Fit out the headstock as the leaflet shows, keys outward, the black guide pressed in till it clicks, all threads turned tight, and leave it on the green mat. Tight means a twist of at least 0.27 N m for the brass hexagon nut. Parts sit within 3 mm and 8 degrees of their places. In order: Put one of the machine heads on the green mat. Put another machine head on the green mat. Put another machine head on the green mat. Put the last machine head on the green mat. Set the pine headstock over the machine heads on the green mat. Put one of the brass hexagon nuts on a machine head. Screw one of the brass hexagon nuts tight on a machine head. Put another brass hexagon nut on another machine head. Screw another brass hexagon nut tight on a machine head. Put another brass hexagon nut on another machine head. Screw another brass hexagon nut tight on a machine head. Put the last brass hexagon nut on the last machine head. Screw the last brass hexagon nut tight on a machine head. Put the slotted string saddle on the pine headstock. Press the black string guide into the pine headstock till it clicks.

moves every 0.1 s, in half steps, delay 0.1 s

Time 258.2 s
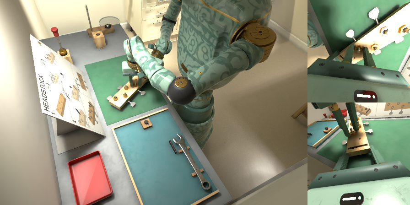C552 R493685432450534421416500554063e531669547 L486680416499600500403499478028e528621357

L500500500500386500500
L502498499500386500500
L501498502501386502500
L500500500501386502500e496478499
L502500499500388500500
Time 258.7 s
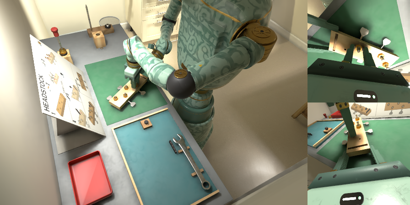C552 R493685432450534421416500554063e531669547 L485680417499600500471499404028e526614358

L502498499502384499500
L500498500501386502500
L500498500501420502500
L500498500500466500472
hold
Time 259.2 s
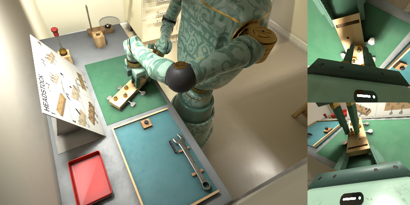C552 R493685432450534421416500554063e531669547 L485680416499600500555500417024e525607358

L500500500500500500500
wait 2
L500500500500532500500
L500500500500578500500
L502500499500606500500e505532497
R500500500500500500500 L500500500500470500500
